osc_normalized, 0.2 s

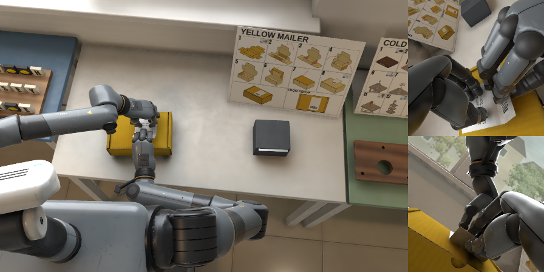R 453 -32 99, 80 6 -60, 60 3 80, 1, tips 17 35 124, 24 53 125, 6 53 124, -13 50 121. L 506 -38 86, 0 3 -100, -24 97 3, 20, tips 16 -28 124, 25 -64 124, 6 -65 124, -14 -66 121. Base. Camera -21 -242 1298, 37 0 -93, 2 -100 1

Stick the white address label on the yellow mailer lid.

[0.005, 0.000, -0.003, 0.000, 0.000, 0.000, 0.71, 0.002, -0.052, 0.001, 0.007, 0.058, 0.000, 0.000, 0.053, 0.000, -0.007, 0.071, -0.001, 0.000, 0.000, 0.000, 0.000, 0.000, 0.000, 0.49, 0.000, 0.000, 0.000, 0.000, -0.010, 0.002, 0.000, 0.000, 0.000, 0.000, 0.000, 0.000, 0.000, 0.000, 0.000]
